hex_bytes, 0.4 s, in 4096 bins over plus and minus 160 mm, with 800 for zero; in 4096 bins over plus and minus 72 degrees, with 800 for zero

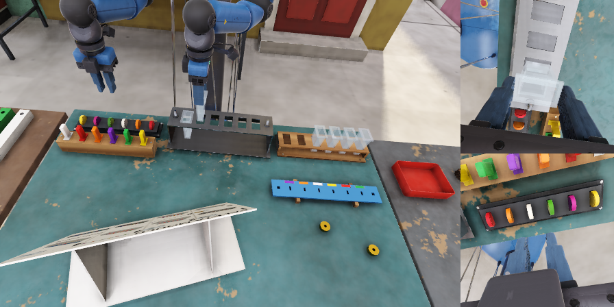R -339 511 641, 0 100 0, -100 0 5, 24. L -51 489 610, 0 100 0, -6 0 -100, 55. Base. Camera 692, 6 78 62, 100 -8 0

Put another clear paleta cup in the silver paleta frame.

800800800800800800BFE80B7FEA76800800800744800800800
